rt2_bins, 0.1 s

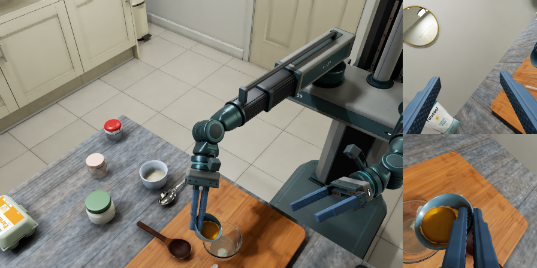R 798 -148 140, 70 40 -60, 63 -74 25, 7. L 684 69 275, 90 -43 -3, -35 -69 -63, 80. Camera 1159 169 920, -56 -46 -69, -63 78 -1

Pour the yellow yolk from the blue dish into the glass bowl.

0 128 129 128 122 124 133 255 128 128 128 128 128 128 0
